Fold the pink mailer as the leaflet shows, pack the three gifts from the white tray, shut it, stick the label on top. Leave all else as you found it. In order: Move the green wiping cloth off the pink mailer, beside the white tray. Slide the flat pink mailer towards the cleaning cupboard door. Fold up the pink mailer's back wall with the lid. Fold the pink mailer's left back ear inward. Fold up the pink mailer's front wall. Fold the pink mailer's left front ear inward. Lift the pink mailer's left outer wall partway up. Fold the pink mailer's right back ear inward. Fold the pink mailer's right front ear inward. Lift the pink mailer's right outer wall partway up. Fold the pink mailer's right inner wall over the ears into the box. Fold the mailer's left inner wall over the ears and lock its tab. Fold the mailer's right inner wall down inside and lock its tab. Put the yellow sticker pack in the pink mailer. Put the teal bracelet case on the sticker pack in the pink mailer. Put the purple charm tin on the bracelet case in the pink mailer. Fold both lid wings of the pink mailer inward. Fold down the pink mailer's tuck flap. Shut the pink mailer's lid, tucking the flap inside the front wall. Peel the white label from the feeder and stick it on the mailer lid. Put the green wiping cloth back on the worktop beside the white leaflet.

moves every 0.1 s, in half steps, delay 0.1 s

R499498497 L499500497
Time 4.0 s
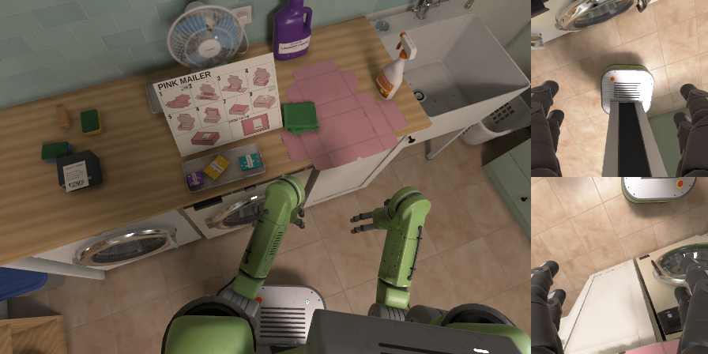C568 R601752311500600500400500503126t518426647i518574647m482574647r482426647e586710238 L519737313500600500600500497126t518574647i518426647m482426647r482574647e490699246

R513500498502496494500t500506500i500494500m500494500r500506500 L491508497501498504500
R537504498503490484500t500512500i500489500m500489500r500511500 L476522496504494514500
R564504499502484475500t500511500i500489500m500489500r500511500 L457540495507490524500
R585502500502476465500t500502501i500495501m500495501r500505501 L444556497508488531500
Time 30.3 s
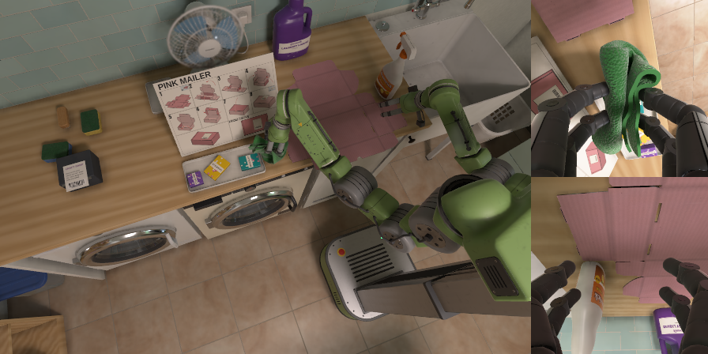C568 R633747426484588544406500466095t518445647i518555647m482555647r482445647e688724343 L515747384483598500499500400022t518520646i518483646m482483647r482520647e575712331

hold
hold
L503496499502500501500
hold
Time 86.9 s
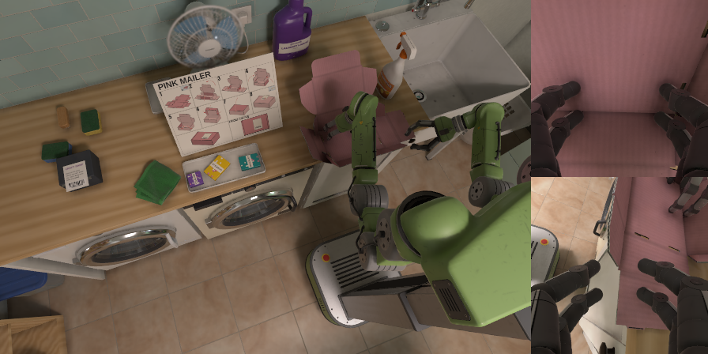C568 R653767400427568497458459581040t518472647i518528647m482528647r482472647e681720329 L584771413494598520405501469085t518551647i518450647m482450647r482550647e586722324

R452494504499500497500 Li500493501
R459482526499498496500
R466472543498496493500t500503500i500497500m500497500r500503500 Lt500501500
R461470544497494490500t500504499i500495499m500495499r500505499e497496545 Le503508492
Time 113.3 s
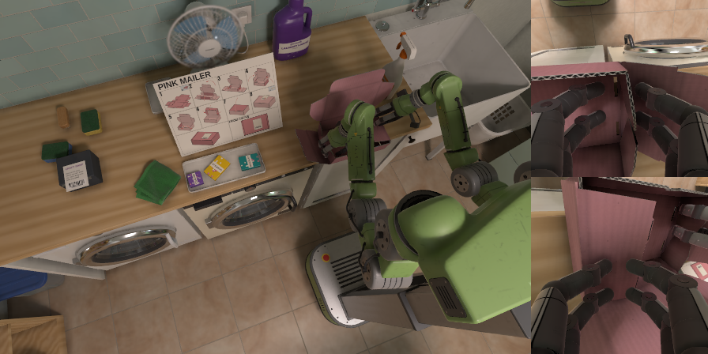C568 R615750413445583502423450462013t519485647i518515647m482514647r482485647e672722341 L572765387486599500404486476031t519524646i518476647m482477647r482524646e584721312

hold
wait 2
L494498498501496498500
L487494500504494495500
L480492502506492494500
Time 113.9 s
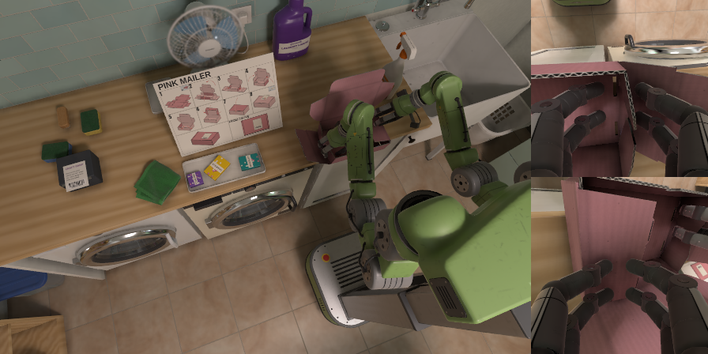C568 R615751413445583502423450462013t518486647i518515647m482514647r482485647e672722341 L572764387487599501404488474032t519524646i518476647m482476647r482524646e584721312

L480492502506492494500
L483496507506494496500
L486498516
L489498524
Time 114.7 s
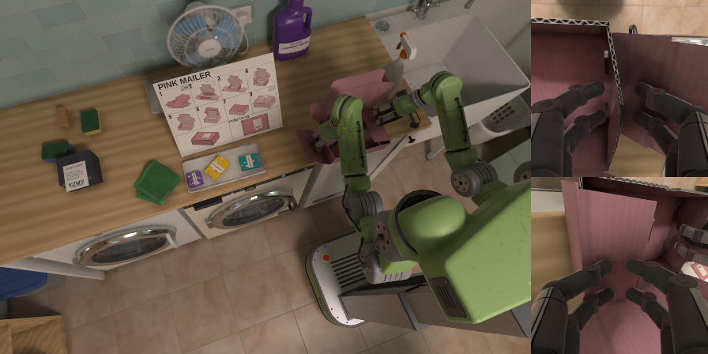C568 R615751413445583502423450462013t519486647i518515647m482514647r482485647e672722341 L566763394491599504405493469032t519524646i518476647m482476647r482524646e581721317

hold
L501498498501500498500
Rt500497500 L501500498t500497500i500504500m500504500r500497500
L503500499t500496500i500505500m500505500r500496500
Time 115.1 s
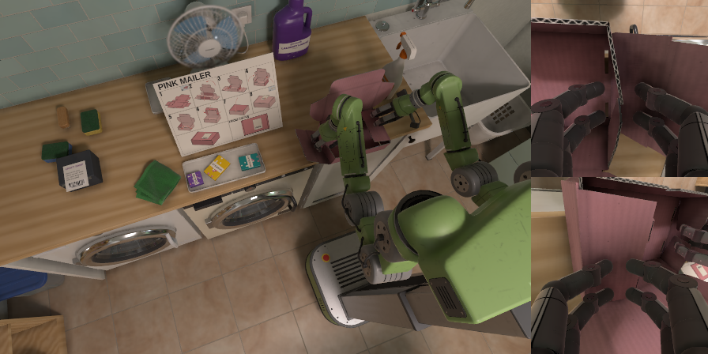C568 R615751413445583502423450462013t518486647i518515647m482514647r482485647e672722341 L566763394491600505405493469032t519523646i518476647m482477647r482524646e581721317

L504502499i500505500m500505500r500496500
Lt500496500i500505500m500505500r500496500
L504500499t500496500i500505500m500505500r500496500
Rt500497502 L504500501t500496500i500505500m500505500r500496500
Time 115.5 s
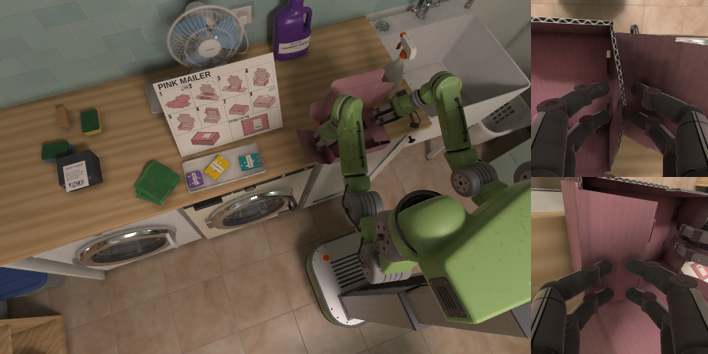C568 R615751413445583502423450462013t518485646i518515647m482514647r482485647e672722341 L567764394492600505405493469020t519518646i518482647m482483647r482519646e581721317

L504502501t500496500i500505500m500505500r500496500
L504502499t500496500i500505500m500505500r500496500
L504500499t500496500i500505500m500505500r500496500
L504500501t500496500i500505500m500505500r500495500
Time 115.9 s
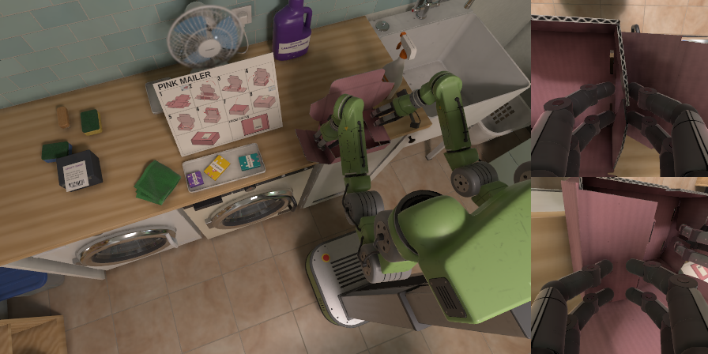C568 R615751413445583502423450462013t518486646i518515647m482514647r482485647e672722341 L568764395492600505405493469010t519514646i518488647m482488647r482515646e582721317

L504502501t500496500i500505500m500505500r500495500
L504502499500502500500t500496500i500505500m500505500r500495500
L504502499t500496500i500505500m500504500r500495500
L504508499t500499500i500502499m500502499r500498499
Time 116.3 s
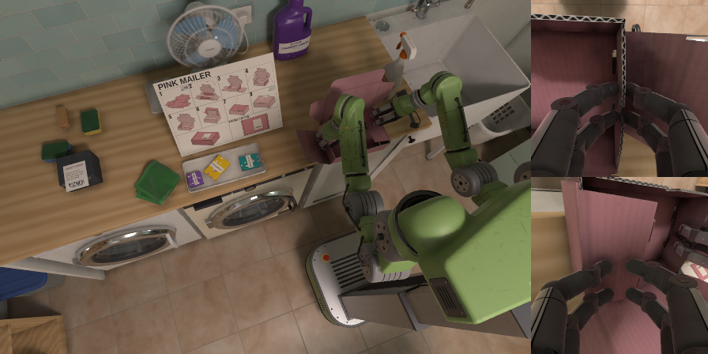C568 R615751413445583502423450462013t518486646i518515647m482514647r482485647e672722341 L569765395491600505405493470001t519510647i518493647m482493647r482511647e582721318

L505516498t500496497i500507496m500507496r500493496
Rt501497502 L504520495t500492496i500512494m500512494r500487494
L504520495t500490495i500513493m500513493r500485493
L504524495i500512494m500512494
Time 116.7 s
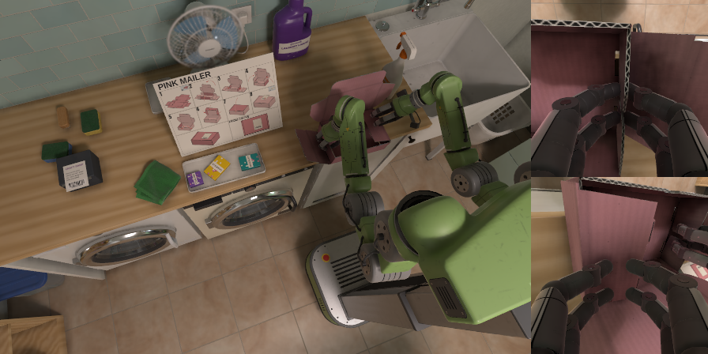C568 R615750413445583502423450462013t518486647i518515647m482514647r482485647e672722341 L569766395491599505405493470000t518509646i518495645m482495645r482510646e582722317

Rt501496501 L505526493r500486494
Li500511495m500511495
L501520496
hold
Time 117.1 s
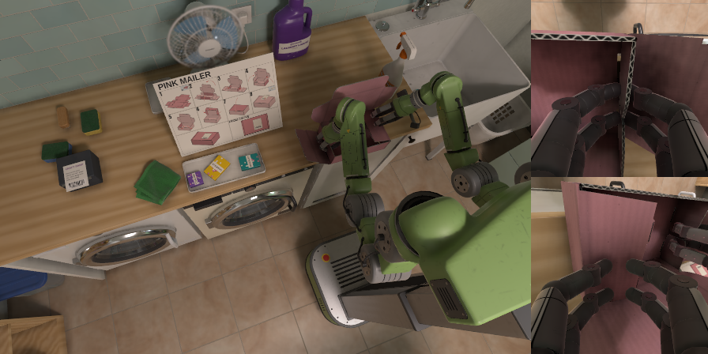C568 R615750413445583502423450462013t519485647i518515647m482514647r482485647e672722341 L570768395491599506405493470000t518509646i518495645m482496645r482509646e582723317

hold
Rt500497501
R499504497502502494500t500495501i500501500m500502500r500498500
R493506495504506482500
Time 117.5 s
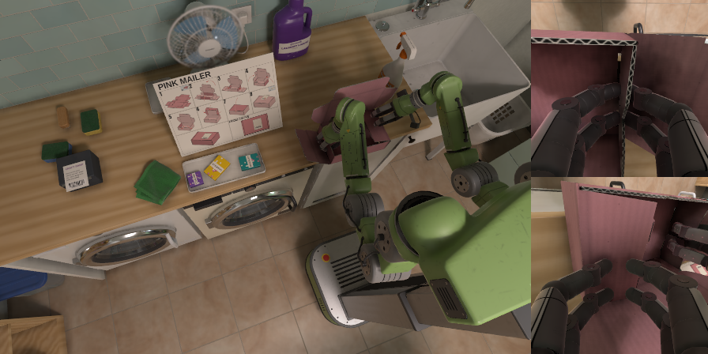C568 R615751413445584503422450462013t519486647i518515647m482514647r482485647e672722342 L570768395491599505405493470000t518509646i518495645m482496645r482509646e582723317

R487506493507508475500t499494501
R489504496509508469500i500501500
R494502498509508469500t500494500i500502500m500502500r500498500
R500500500509506474500i500502500
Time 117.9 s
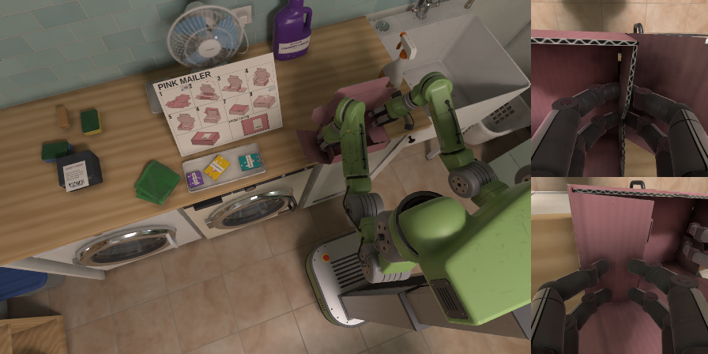C568 R614751412462592510412468464018t518482647i518516647m482516647r482483647e669721341 L570768395491599506405493470000t518509646i518495645m482496645r482509646e582723317

R504500501507506479500t500492500i500504500m500504500r500496500
R506500502505504487500t500495501i500504500
R508502503t500498500i500506500m500505500r500495500
R506504502501500498500t500501500i500505500
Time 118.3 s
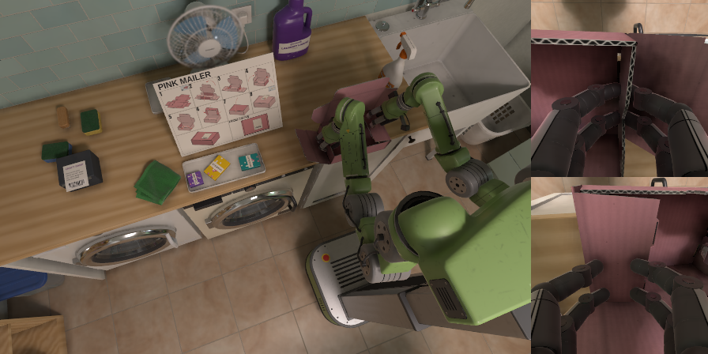C568 R615751413475596515408481466029t518475647i518520647m482520647r482480647e666720341 L570768395491599505405493470000t518509646i518495645m482496645r482509646e582723317

R506504502t500499500i500507500m500505500r500495500 Lt501490496i499510496m499510496r499486494
R504502501i500506500m500504500
R504502499t500497500i500506500m500504500r500496500
R504502499t500496500i500507500m500504500r500496500
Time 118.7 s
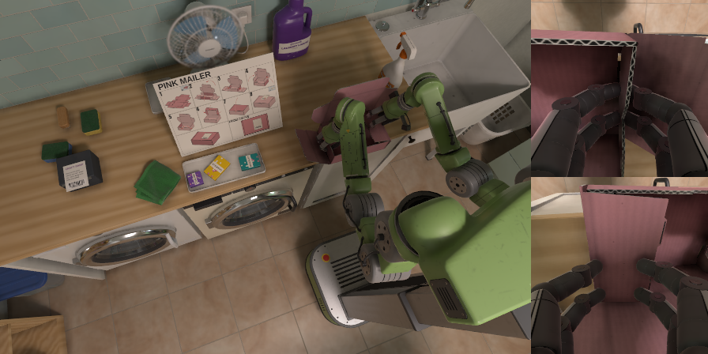C568 R616752413476596515408482466036t518475647i518527646m482525647r482475647e666720341 L570768395491599505405493470000t518509646i518495645m482496645r482509646e582723317

R504504501m500504500
R504504501t500496500i500507500m500505500r500495500
R504502501t500497500
R504502501t500495500i500507500m500505500r500495500
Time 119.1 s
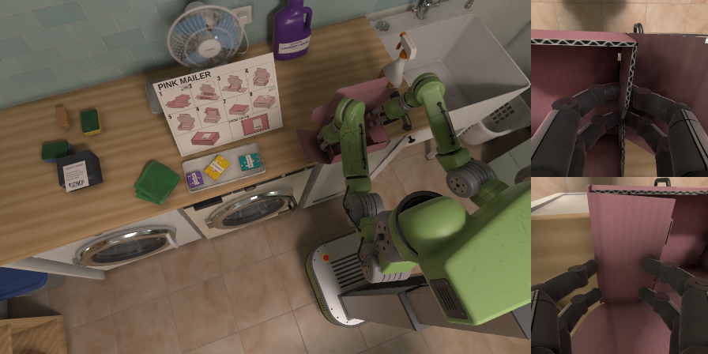C568 R617752413476596515408482466047t518470647i518533646m482530647r482470647e667720341 L570768395491599505405493470000t518509646i518495645m482496645r482509646e582723317

R504504501
R502506501499500502500t500495500i500508501m500505500r500495500
R502510501499498504500 Lt501489495i499511496m499510496r499486494
R502512501498498506500t500496500i500508501m500505500r500495500
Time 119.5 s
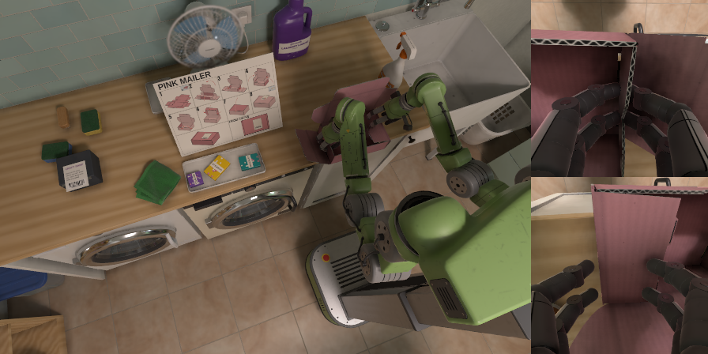C568 R618753414474596514408480466058t518465647i518538646m482535647r482465647e667721341 L570768395491599505405493470000t518509646i518495645m482496645r482509646e582723317

R501514498499498508500t500497500i500506500
R496516499500500506500 Li499511495m499510496r499486494
R495520496499500502500t500501500i500498500m500499500r500501500
R496520494501500498500t500502500i500495500 Li499511495m499510496r499486494
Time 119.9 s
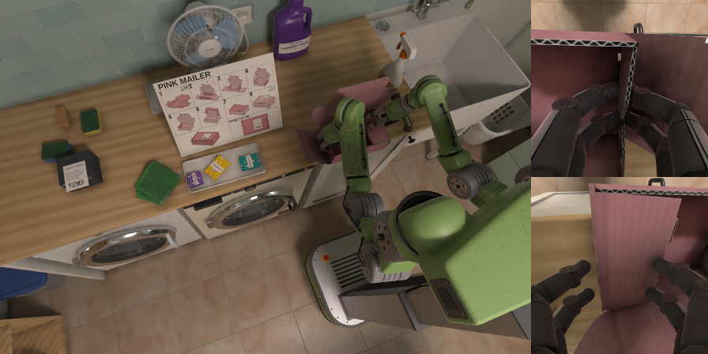C568 R618756414470594513409476466066t518461647i518544646m482538647r482462647e668722341 L570768395491599505405493470000t518509646i518495646m482496645r482509646e582723317

R498518493503502492500t500503500m500497500r500502500 Li499511495m499510496r499486494
R498518493501502490500i500495500m500498500r500502500 Li499511495m499510496r499486494
R499518496500502489500t500502500i500495500m500498500r500502500 Li499511495m499510496r499486494
R501518498501502490500i500495501 Li499511495m499510496r499486494
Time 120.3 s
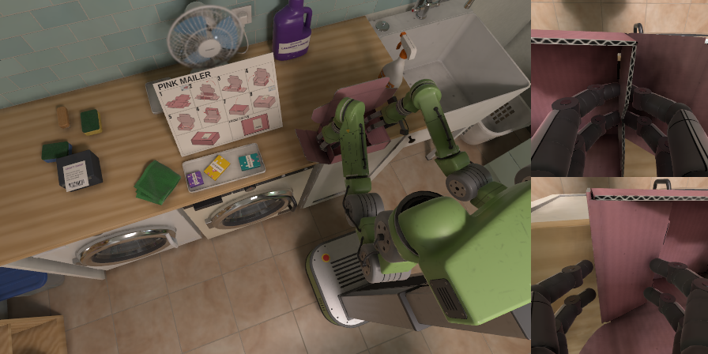C568 R617760413474596514408480466060t518464647i518540646m482536647r482464647e668724340 L570768395491599505405493470000t518508646i518495645m482496645r482509646e582723317

R500516500501502490500t500502499i500498500m500498499r500503499 Li499511496m499510496r499486494
R500516500502502488500t500506498i500492499m500491498r500509498 Li499511496m499510496r499486494
R500514500501502485500t500506499 Li498511496m498510496r498486494
R503514499500502487500 Li498511495m498510496r498486494
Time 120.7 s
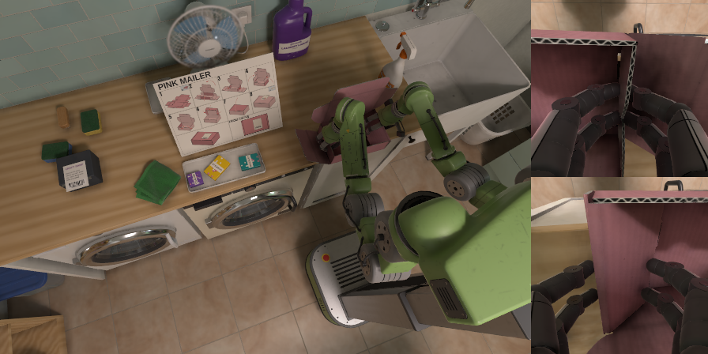C568 R617764413483597515406488468051t518469645i518536646m482531645r482469646e667724340 L570768395491599505405493470000t518508646i518495645m482495645r482509646e582723317

R503514499500502489500t500505500i500492500m500494500r500507500 Li498511495m498510496r498486494
R502514501496502488500t500505500i500492500m500495500 Li498511495m498510496r498486494
R502514501494500487500t500505500i500493500m500495500r500506500 Li498511496m498510497r498486494
R503514503489500488500t500506499i500492499m500494499r500509498 Li498511496m498510497r498486494
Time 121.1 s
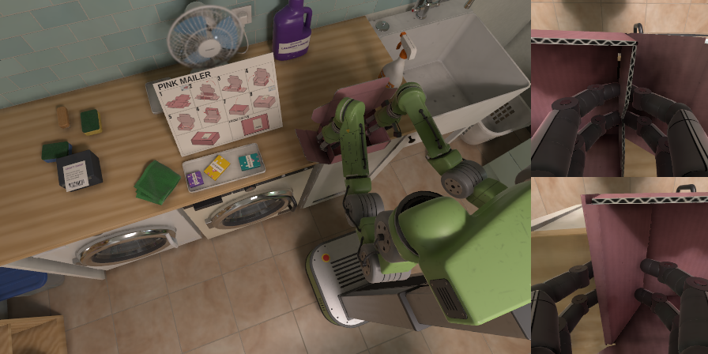C568 R618766413492599513405496469039t518474646i518529646m482524645r482474646e664723342 L570768395491599505405493470000t518508646i518495645m482495645r482509646e582723317

R503514503487502489500t500507499i500492499m500492499r500510498 Li498511496m498510496r498486494
R506514502492500493500t500508498i500491498m500491498r500511497 Li498511495m498510496r498486494
R504514499t500507499i500491498m500491499r500511498 Li498511495m498510496r498486494
R504512499500500500500t500508498i500491497m500490498r500512497 Li498511495m498510496r498486494
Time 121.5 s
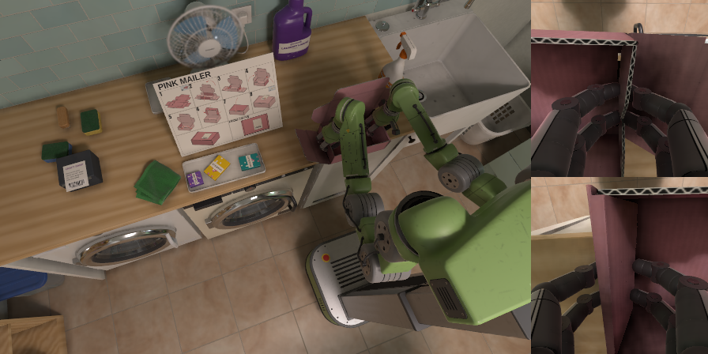C568 R620769414498600506405500469023t518481645i518520644m482517644r482481644e662721346 L570768395491599505405493470000t518508646i518495645m482496646r482509646e582723317

R504508499t500508498i500491497m500491498r500512497 Li498511496m498510496r498486494
R504506501t500508498i500491498m500491498r500513497 Li498511496m498510496r498486494
R502502501t500508498i500492498m500490497r500513496 Li498511496m498510496r498486494
R504502499i500491497m500488496r500513496 Li498511495m498510496r498486494
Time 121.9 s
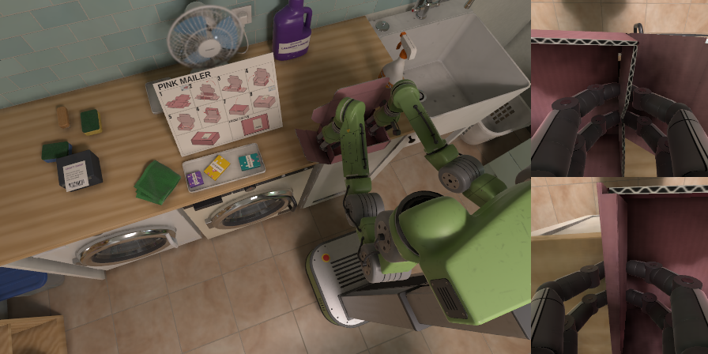C568 R621770414498600507405500470011t518487644i518513643m482513643r482487643e662722346 L570768395491599505405493470000t518508646i518495646m482496646r482509646e582723317

R506502500t500507497i500490496m500487495r500513495 Li498511495m498510496r498486494
R504500501t500509497i500488496m500486495r500515495 Li498511495m498510496r498486494
R506498502t500509497i500487495m500485494r500515494 Li498511496m498510496r498486494
Rt500509497i500485494m500483493r500516494 Li498511496m498510496r498486494
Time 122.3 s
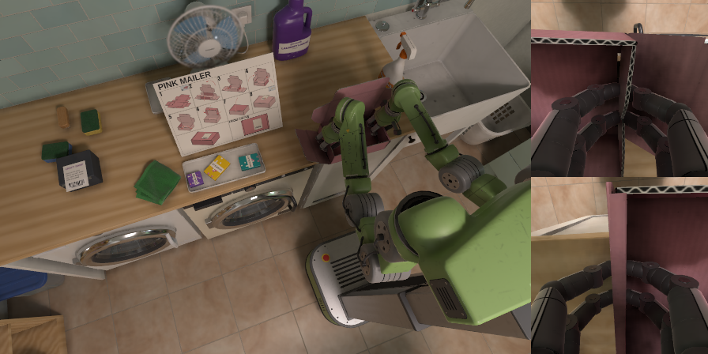C568 R622770414498600507405500470005t518490643i518511643m482510643r482490643e663722346 L570768395491599505405493470000t518508646i518495645m482496646r482509646e582723317

R504498501t500509496i500483492m500481491r500516493 Li498511496m498510496r498486494
Rt500510496i500482491m500479490r500517492 Li498511495m498510496r498486494
Rt500511495i500481490r500518491 Li498511495m498510496r498486494
Ri500480489m500477488r500519490 Li498511495m498510496r498486494
Rt500512494i500478488m500476488r500520490 Li498511496m498510496r498486494
Ri500477488m500475487r500521489 Li498511496m498510496r498486494
Rt500513493i500476486m500474486r500522488 Li498511496m498510496r498486494
Rt500514492i500475485m500473485r500523487 Li498511496m498510496r498486494
Rt500515492i500474485r500524487 Li498511496m498510496r498486494
Rt500510495i500482491m500481491r500517492 Li498511495m498510496r498486494
Rt500502499i500495498m500495498r500504498 Li498511495m498510496r498486494
Rt500499500i500501500m500501500r500499500 Li498511495m498510496r498486494
Rt500498500i500501500m500501500r500499500 Li498511496m498510496r498486494
Rt500498500i500501500m500501500r500498500 Li498511496m498510496r498486494
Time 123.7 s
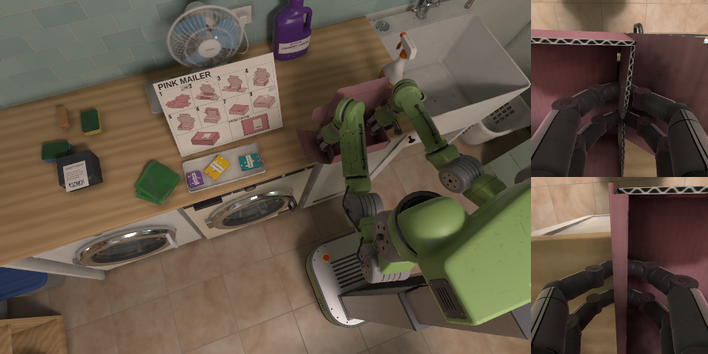C568 R622770414498600507405500470006t518490644i518512643m482512644r482490644e663722346 L570768395491599505405493470000t518508646i518495645m482496646r482509646e582723317

Rt500497500i500501500m500501500r500497500 Li497511496m497510496r498486494
Rt500492501i500507500m500507500r500491501 Li497511496m497510496r498486494
Rt500485502i500517502m500516501r500484502 Li497511495m497510496r497486494
Rt500480502i500526502m500524501r500480502 Li497511495m497510496r497486494
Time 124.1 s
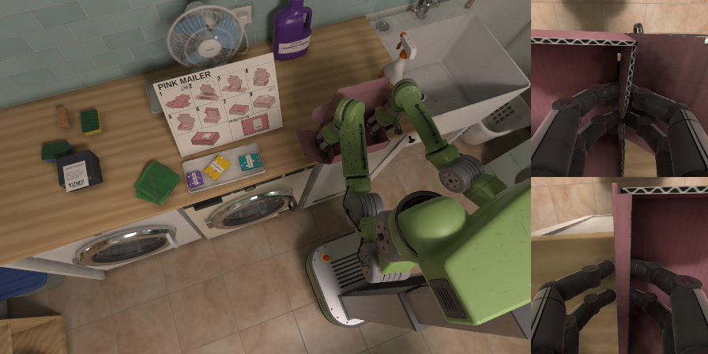C568 R622770414498600507405500470014t518486644i518516644m482516645r482486644e663722346 L570768395491599505405493470000t518508646i518495646m482496646r482509646e582723317

Rt500479502i500532501m500530500r500478502 Li497511496m497510496r497486494
Rt500480501i500533498m500532498r500479501 Li497511496m497510496r497486494
Rt500485500i500516499m500527497r500484500 Li497511496m497510496r497486494
Ri500501500m500518497r500490500 Li497511495m497510496r497486494
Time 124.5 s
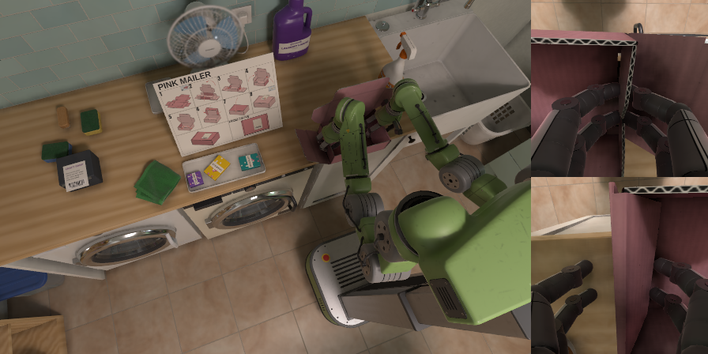C568 R622770414498600506405500470073t518461647i518550646m482548646r482462647e663722346 L570768395491599505405493470000t518508646i518495646m482496646r482509646e582723317

Ri500492502m500500501 Li497511495m497510496r497486494
Ri500491502m500488503 Li497511496m497510496r497486494
Ri500492501m500486503 Li497511496m497510496r497486494
R501492498i500492501m500490502 Li497511496m497510496r497486494
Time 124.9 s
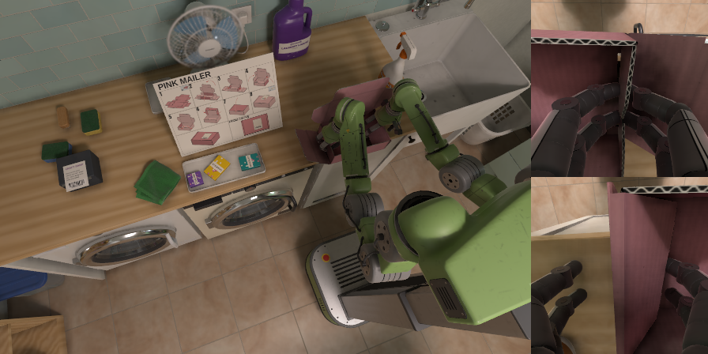C568 R622770414498600506405500470084t518452646i518553646m482558645r482452647e663722346 L570768395491599505405493470000t518508646i518495645m482496646r482509646e582723317

R501472498500496500500i500494500m500493501 Li497511495m497510496r497486494
R500452500500490500500i500495500m500494500 Li497511496m497510496r497486494
R502442501501486498500m500494500 L502514494i497511496m497510496r497486494
R504444499499480497500 Li497510496m497510496r497486494
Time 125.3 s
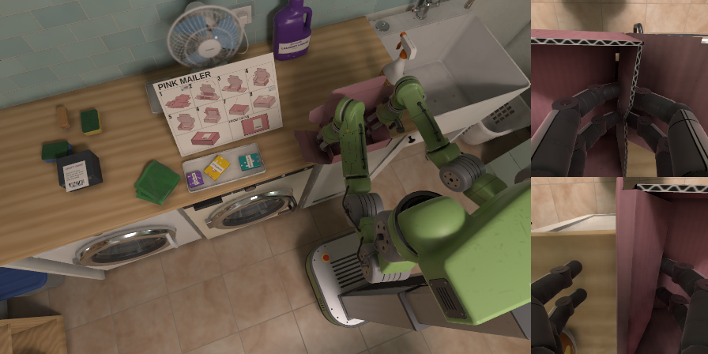C568 R622764414498600507406500466080t518452646i518548647m482550647r482452647e662720346 L570768395491599505405493470000t518509646i518495645m482496646r482510646e582723317

R505462498499472497500m500496500 Li497510496m497510496r497486494
R507476498499466497500m500498500 Lt501489494i497510496m497510496r497486494
R507484498497464497500i500495499m500501500 Li497509496m497510496r497485493
R505486498496462499500m500502500 Li497509497m497510496r497485493
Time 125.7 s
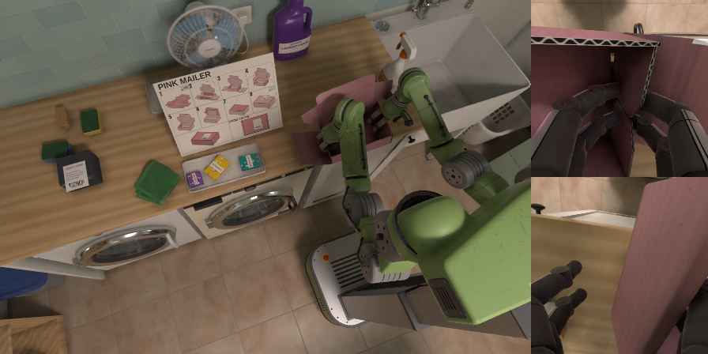C568 R623756414499600506414502449080t518452646i518548647m482545646r482452647e662716347 L570769395492600505405494470000t518510646i518495645m482495646r482510646e582723317

R505486498498462499500m500502500 Li497509497m497510496r497485493
R505486498499462497500 Li497509497m497510496r497486494
R505486498499462497500i500498500m500501500 Li497510496m497511495r497487494
R501488496499464497500i500501501 Lt501489495i497511495m497511495r497487494
